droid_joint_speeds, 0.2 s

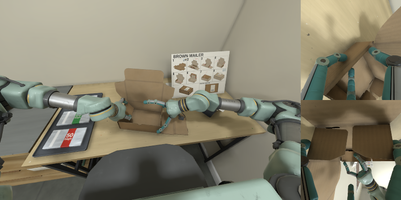R joints 67 58 -82 127 -112 38 105, 434 -81 77, 26 78 -58, -73 55 41, 142, tips 0 -100 134, 85 50 136, -81 47 139. L joints 98 34 -113 133 -158 84 72, 475 91 59, 53 -17 -83, 80 -21 56, 60, tips 0 58 147, 19 -9 144, -32 -17 151. Torso joints 290. Base. Camera 106 -12 527, 69 -9 -72, -13 -99 0

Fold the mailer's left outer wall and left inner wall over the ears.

[0.01, 0.00, 0.00, 0.00, 0.01, 0.01, 0.00, 0.00, 0.000, 0.000, 0.000, 0.000, 0.000, 0.000, 0.000, 0.000, 0.000, -0.02, 0.52, 0.36, -0.34, 1.45, -1.17, -0.84, 0.61, 0.000, -0.019, 0.000, -0.004, -0.004, -0.007, 0.005, 0.002, 0.003, -0.004, 0.000, 0.000, 0.00]
